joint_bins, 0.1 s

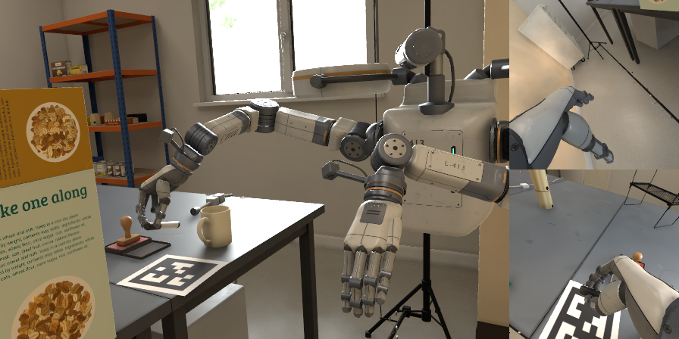R joints -20 109 11 88 73 -58 107, 479 -529 860, 44 14 -89, 12 -99 -9, 14, tips 15 31 124, 24 58 126, 7 61 125, -10 42 56, -22 42 51. L joints 78 13 -68 87 42 -93 63, 531 -16 821, 0 0 -100, -100 0 0, 96, tips 15 12 123, 21 -106 124, 4 -106 125, -13 -107 122, -28 -104 102. Torso joints 391. Camera 1153 202 1136, -82 -54 -17, -54 84 -7

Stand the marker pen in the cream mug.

145 103 141 134 112 108 114 0 128 128 128 128 128 128 128 128 128 128 128 128 128 128 128 129 128 129 128 129 127 127 255 128 128 128 128 128 128 128 128 128 128 128 128 128 128 128 126
